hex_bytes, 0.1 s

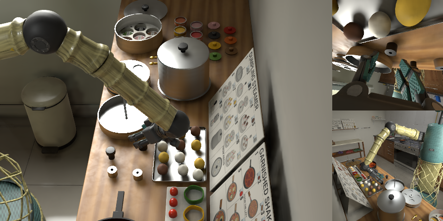R -149 1283 1202, -53 70 47, -66 1 -75, 56. Camera 1348, -3 70 72, 100 5 0

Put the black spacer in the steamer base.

83E7FD8478008008007EE
